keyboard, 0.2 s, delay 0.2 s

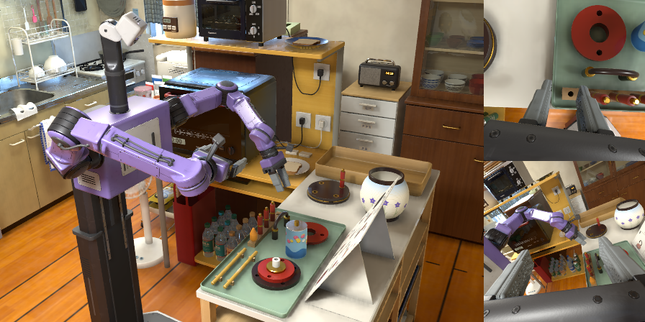R -55 563 1282, 37 15 92, 88 24 -40, 94. L 136 868 1696, 37 90 -24, -58 1 -82, 37. Base. Camera 1000, -1 41 91, 100 2 0

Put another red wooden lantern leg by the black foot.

L> a14 f1 s11 e2
